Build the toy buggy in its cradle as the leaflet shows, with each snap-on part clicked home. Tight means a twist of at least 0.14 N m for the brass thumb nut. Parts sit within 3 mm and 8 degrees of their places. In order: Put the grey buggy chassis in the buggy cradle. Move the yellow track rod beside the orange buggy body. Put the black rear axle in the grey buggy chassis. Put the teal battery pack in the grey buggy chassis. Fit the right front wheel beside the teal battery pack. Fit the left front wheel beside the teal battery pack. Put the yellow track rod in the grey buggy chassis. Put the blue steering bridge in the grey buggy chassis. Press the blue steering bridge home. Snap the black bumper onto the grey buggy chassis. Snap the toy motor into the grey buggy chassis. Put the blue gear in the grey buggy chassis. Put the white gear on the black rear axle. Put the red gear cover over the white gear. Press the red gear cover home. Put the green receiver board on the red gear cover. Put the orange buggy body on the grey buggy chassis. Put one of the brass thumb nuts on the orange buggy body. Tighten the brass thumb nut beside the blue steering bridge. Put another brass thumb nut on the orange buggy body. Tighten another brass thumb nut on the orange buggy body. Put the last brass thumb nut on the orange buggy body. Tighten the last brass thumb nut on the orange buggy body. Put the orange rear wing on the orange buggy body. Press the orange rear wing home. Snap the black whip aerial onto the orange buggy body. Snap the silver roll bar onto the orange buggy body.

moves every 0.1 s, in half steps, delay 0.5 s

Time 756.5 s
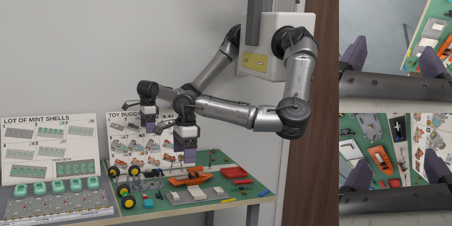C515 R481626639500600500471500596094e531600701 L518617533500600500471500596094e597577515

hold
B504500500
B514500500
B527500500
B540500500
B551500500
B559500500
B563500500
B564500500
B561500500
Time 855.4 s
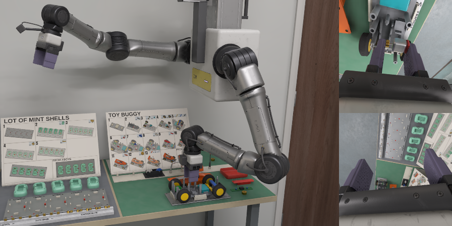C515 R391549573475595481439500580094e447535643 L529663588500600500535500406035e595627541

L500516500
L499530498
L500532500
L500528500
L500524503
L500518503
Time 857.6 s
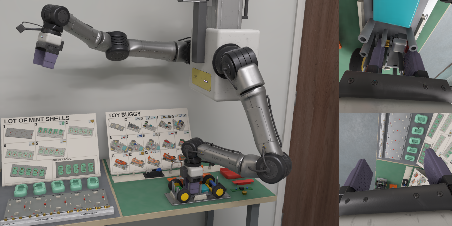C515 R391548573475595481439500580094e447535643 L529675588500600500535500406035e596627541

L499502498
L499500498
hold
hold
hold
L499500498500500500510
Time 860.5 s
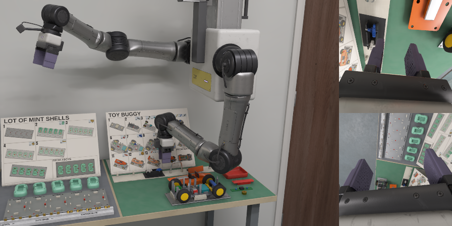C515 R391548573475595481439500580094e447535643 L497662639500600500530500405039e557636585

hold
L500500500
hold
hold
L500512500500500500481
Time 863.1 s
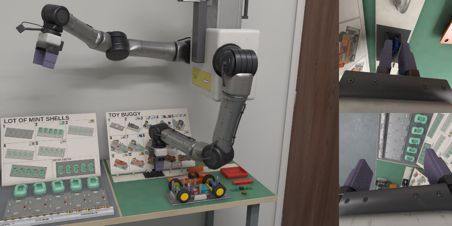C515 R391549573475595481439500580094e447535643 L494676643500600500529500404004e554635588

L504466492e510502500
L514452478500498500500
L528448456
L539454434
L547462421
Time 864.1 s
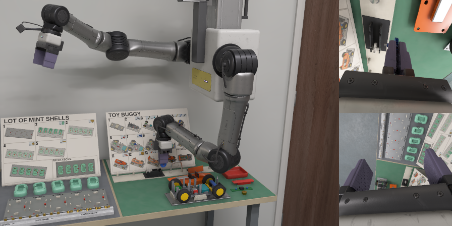C515 R391549573475595481439500580094e447535643 L502662631500600500530500405004e562637579

L551492413
L551498413500500500500e567476421
L545508428
L532522451
L517524471
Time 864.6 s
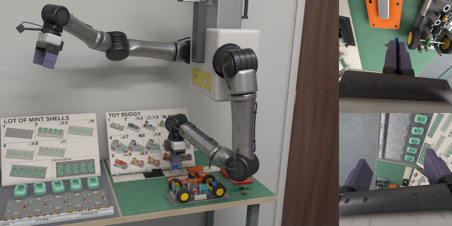C515 R391549573475595481439500580094e447535643 L515656608500600500531500405004e577636560

L507516485
L503508493
hold
hold
hold
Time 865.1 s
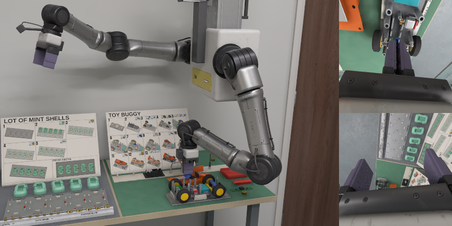C515 R391549573475595481439500580094e447535643 L525659592500600500531500405004e590630545

hold
L500514500
L501530502
L501540502
L500542500e508498504
L500532500
L501520502
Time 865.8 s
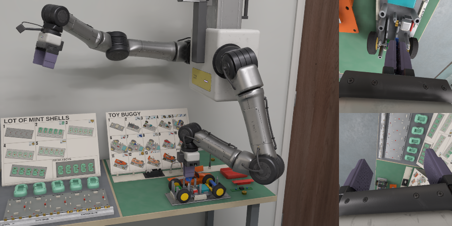C515 R391549573475595481439500580094e447535643 L526660591500600500531500405004e591629543

L500512500
L499510498
L500510500
L500510500
hold
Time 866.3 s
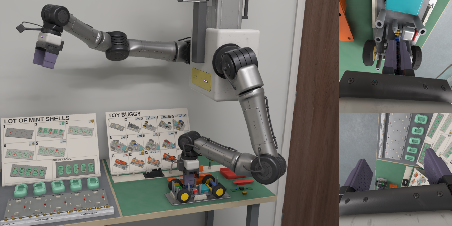C515 R391549573475595481439500580094e447535643 L526670591500600500531500405004e592629544

hold
hold
L500500500500498500510
L500500500500498500509
L500500500500500500500
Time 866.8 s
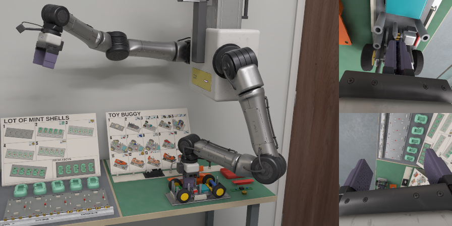C515 R391549573475595481439500580094e447535643 L526672591500600500531500405004e592629543

hold
hold
hold
Le488498486
L498500501e466494458
Le448490439
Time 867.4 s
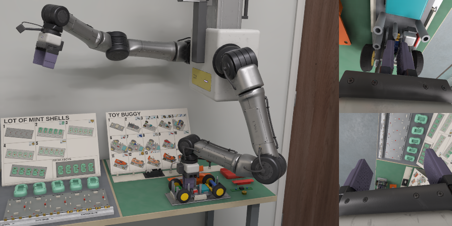C515 R391549573475595481439500580094e447535643 L526672591500600500532500405013e592629544

L499500498e441486436
Le439484440
Le437482444
Le436480450
Le435478455
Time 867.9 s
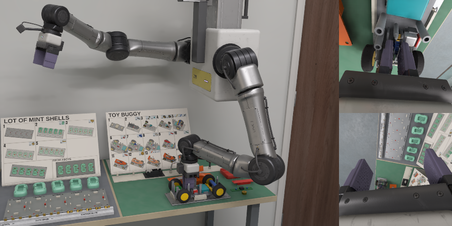C515 R391549573475595481439500580094e447535643 L525672591500600500532500405013e586628536

Le433476459
Le432474462
Le431474468
Le430472473
L500500500e431472478
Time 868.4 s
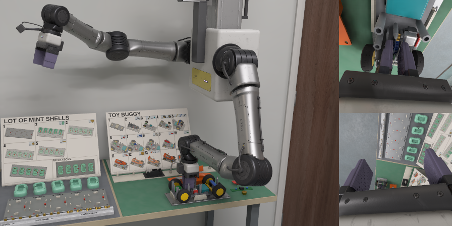C515 R391549573475595481439500580094e447535643 L526672591500600500532500405013e569623522

Le429470482
Le426468485
Le427466490
Le428466494
Le427464500
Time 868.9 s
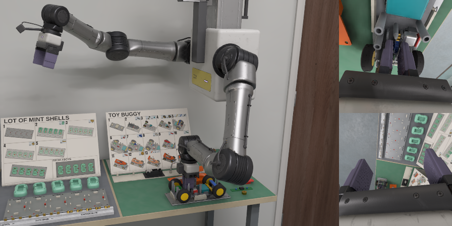C515 R391549573475595481439500580094e447535643 L526672591500600500532500405013e551616514

Le423462505
Le424460509
L500496500e435464511
L500486500e462474505
L500470500500496500500e483484497
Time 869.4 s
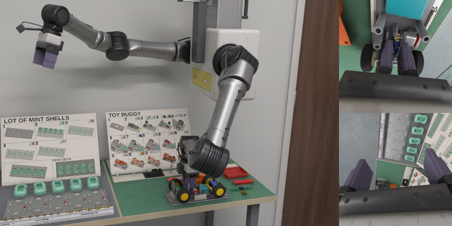C515 R391549573475595481439500580094e447535643 L526672591500600500532500405013e532607512

L497450502498488501500e494490495
L488444511498472504500
L471458525494450509500
L459480536491432511500
L454492542491424511500e488538552
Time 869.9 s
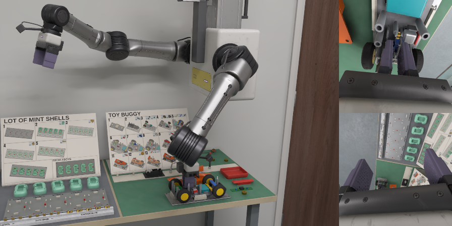C515 R391549573475595481439500580094e447535643 L526669591500600500533500405013e519599513

L454496539491422511500e487538558
L453498538488422511500
L456500538486424508500
L459500539486424505500e492534569
L459500539485424503500e466510567
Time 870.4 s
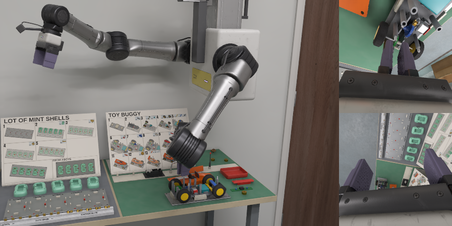C515 R391549573475595481439500580094e447535643 L516660599494599491577500437013e517605520

L459502539484424501500e441484566
L457502540484424499500e429468562
L459504539485422496500e431460558
L460504540487422495500e436458555
L461504542488424494500e454470549
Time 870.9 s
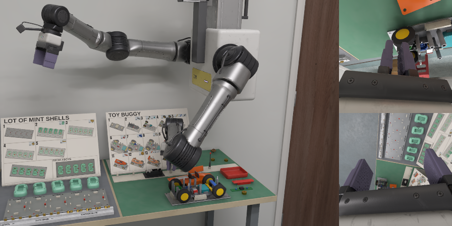C515 R391549573475595481439500580094e447535643 L505660609501597475600500502013e514613537

L462504544489424491500e475486544
L462504544492424489500e485494542
L460506545494424487500e496504537
L460506545494422487500e507514534
L463508548495424486500
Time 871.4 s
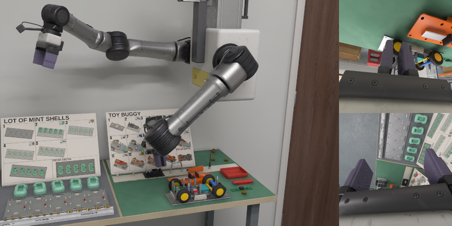C515 R391549573475595481439500580094e447535643 L494661620525592472574500567013e497604552

L461508549498424487500
L460510545499428488500
L466510536502442489500
L477508526501458492500
L489504515500476497500
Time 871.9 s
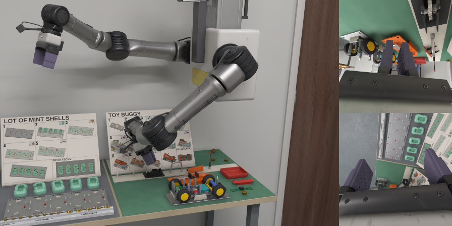C515 R391548573475595481439500580094e447535643 L485663631549587491519500598013e497606563

L495502506502488499500
L498502501
hold
hold
L516510506501500502507
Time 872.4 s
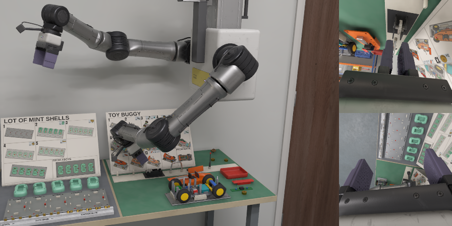C515 R391549573475595481439500580094e447535643 L477665639555582516472500596013e500609568

L532522512
L545530515
L544528514
L527526508
L511522502e502504503
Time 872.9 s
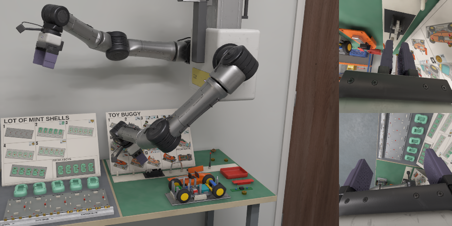C515 R391548573475595481439500580094e447535643 L479666640555582517470500596013e501610568

L503516500
hold
L500502500
hold
hold
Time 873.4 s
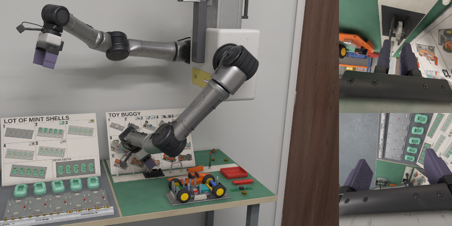C515 R391549573475595481439500580094e447535643 L487673643555582517471500596020e505614569

hold
hold
L500500500498500501480
hold
hold
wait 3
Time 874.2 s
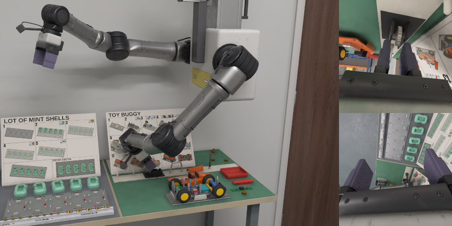C515 R391549573475595481439500580094e447535643 L487674643555582517470499596020e505614569

hold
hold
L500494500
L500482500
L506466491
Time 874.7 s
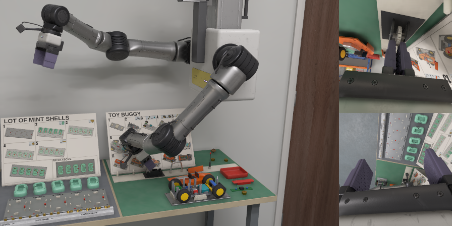C515 R391549573475595481439500580094e447535643 L487674643554582517470500596004e505614569

L516450477
L531446457
L545452439500500497500
L555462425
L560468419499498498500
L562472418
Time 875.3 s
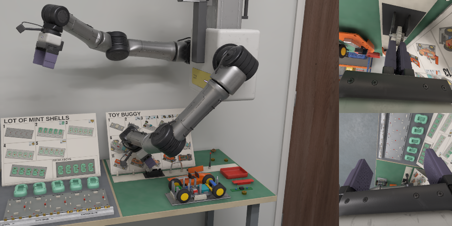C515 R391549573475595481439500580094e447535643 L487669641554582517470500595004e504614564

L562476418e541490408
L562480418
L562484418
L564490417
L562498418
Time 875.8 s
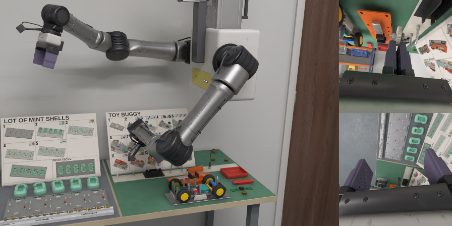C515 R391549573475595481439500580094e447535643 L502656622554582517469500595004e513614540

L551510430502498499500
L536522450
L521522473
L509516489
L504508495
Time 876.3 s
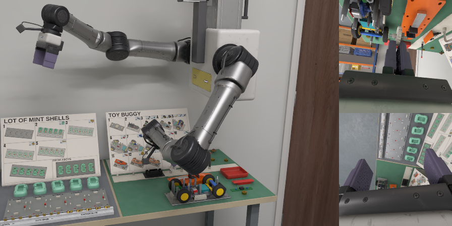C515 R391549573475595481439500580094e447535643 L519653600554582517469500595004e528610518

hold
hold
hold
hold
hold
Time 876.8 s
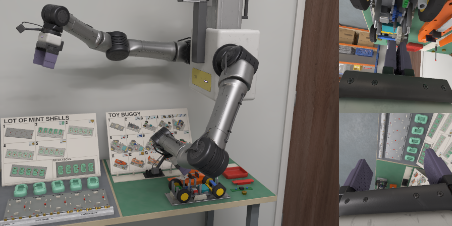C515 R391549573475595481439500580094e447535643 L524657593554582519468499595004e535608511

L500516500
L500532500
L500542500
L500542500
L499534498498500501500
L500522500
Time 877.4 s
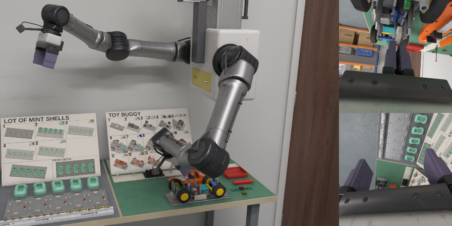C515 R391549573475595481439500580094e447535643 L524658592554582518468500595004e535609512

L500514500
L500512500
L500510500
L500508500
L500506500
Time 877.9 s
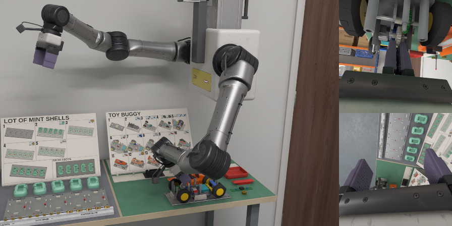C515 R391549573475595481439500580094e447535643 L524668592554582518468500595004e537611514

hold
hold
L500502500500500500510
L500502500500500500509
hold
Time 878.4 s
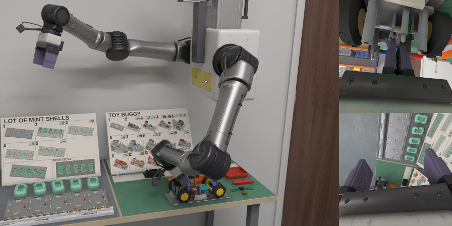C515 R391549573475595481439500580094e447535643 L524670592554582518469500595004e537612514

hold
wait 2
L502494499
L502484499
L502464499
L507442503
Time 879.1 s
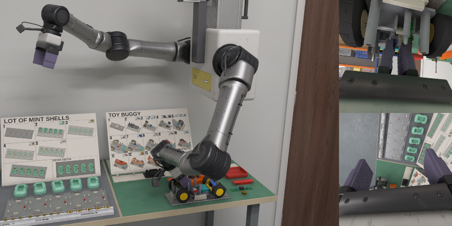C515 R391549573475595481439500580094e447535643 L524670592554582518469500595012e537612514

L527442515500502497500
L561464535503502493500e506508508
L587486551503502491500
L594498554503504491500
L593504552501504492500
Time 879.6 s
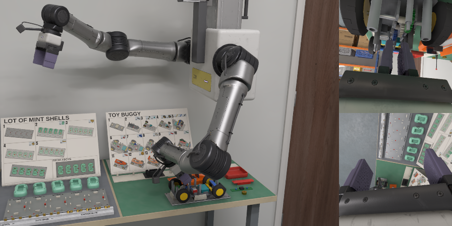C515 R391549573475595481439500580094e447535643 L525663592554582518468500595013e537610513

L591510554501502492500
L594514554501502492500
L593516552504504492500
L590520552504504492500
L587524551501502492500
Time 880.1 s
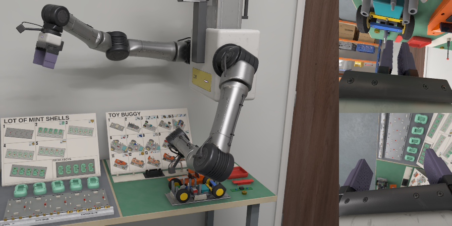C515 R391549573475595481439500580094e447535643 L545658604560578518471500596013e541616518

L575528545501502494500e532526539
L553528531502502496500e521516527
L530524515502500496500
L515514507500500497500
L507506503
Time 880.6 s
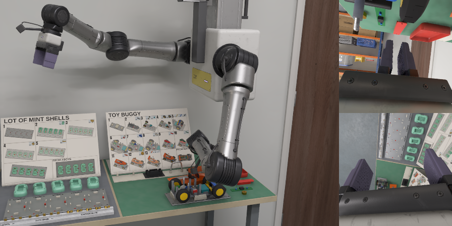C515 R391549573475595481439500580094e447535643 L570663618566573518474500596013e552626530

hold
L500502500
L500500500
hold
hold
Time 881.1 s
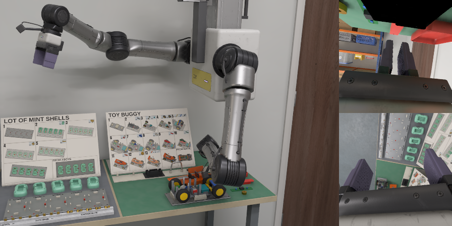C515 R391549573475595481439500580094e447535643 L578668623568571518475500597013e555629534

hold
L511510502500500500525
L522520507
L527524508
L525522507
L523522506
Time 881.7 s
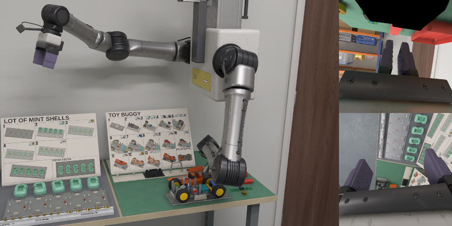C515 R391549573475595481439500580094e447535643 L578669623568571518474500597013e556629534

L523524506
L518522505
L508520501500498500500
L503514500
L502508499
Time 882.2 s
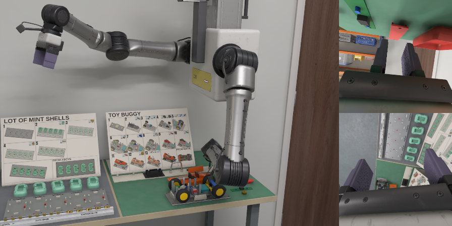C515 R391549573475595481439500580094e447535643 L584674625568571518475500597037e560630536

hold
hold
hold
L500500500500500500476
hold
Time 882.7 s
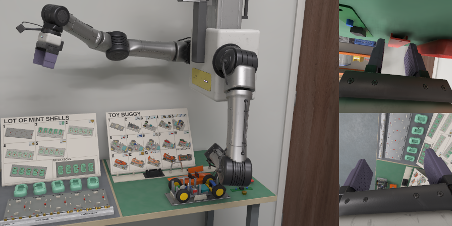C515 R391549573475595481439500580094e447535643 L587679626568571518474500596038e562630537

hold
hold
hold
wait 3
L496488498
L489466495
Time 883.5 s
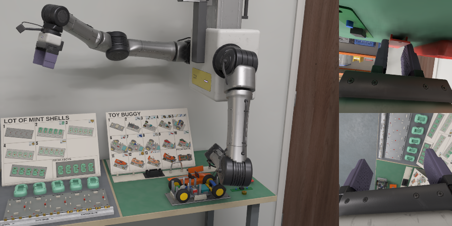C515 R391549573475595481439500580094e447535643 L587679626568571518474500596024e562630537

L470448485
L445440473500498500500e463482467
L424444461
L412454454
L409464454499498498500
L406472453
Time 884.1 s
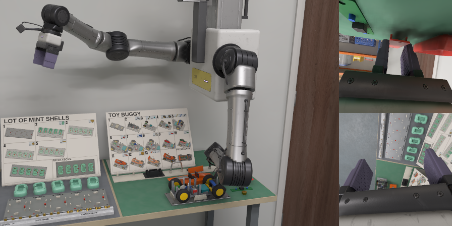C515 R391549573475595481439500580094e447535643 L585674625568571519474500596024e560629535

L404478453500498500500
L402482451
L404484450500498500500
L404488450
L404492450500498500500
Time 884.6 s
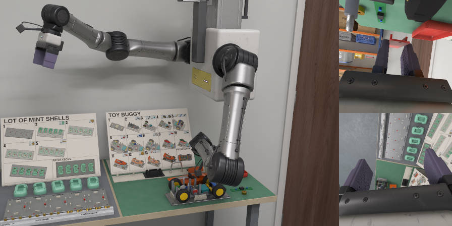C515 R391549573475595481439500580094e447535643 L564661614568571520472500596024e548622524

L402496451500498500500
L413500456500498500500
L432504465500498500500
L455506478
L478506489
